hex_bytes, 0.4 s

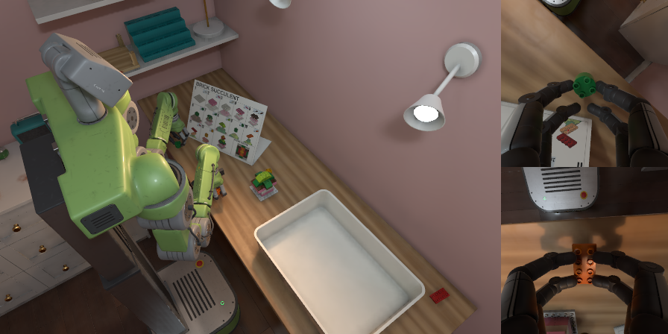R -203 1154 818, 1 100 0, -51 0 86, 19, tips 18 -17 131, 18 18 130, -18 17 131, -18 -18 131. L -409 1138 1133, 0 100 1, -95 0 33, 27, tips 18 21 146, 18 -22 146, -18 -13 144, -18 12 144. Base. Camera 1195, -3 77 64, 100 4 0

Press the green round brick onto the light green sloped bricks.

7626AF74C80580567DF858008008008008008008008008008008008008606577927EF81B7C8EB380070F77D8009487318009317548006C8748800800800
